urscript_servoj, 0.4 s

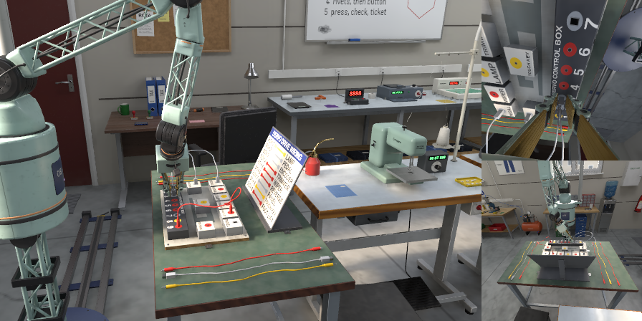R joints 9 62 133 -74 -31 -29, 543 88 884, 0 50 -87, -100 0 0, 23. Torso joints 346. Base. Camera 489 -1459 1556, 20 92 -34, 98 -21 0
servoj([0.1547, 1.0737, 2.3191, -1.2887, -0.5383, -0.5037])
rq_move(222)
set_torso([0.346])
set_base([0.000, 0.000, 0.0000])

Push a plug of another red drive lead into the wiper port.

servoj([0.1643, 1.0558, 2.3246, -1.3203, -0.5328, -0.4788])
set_base([0.000, 0.000, 0.0001])
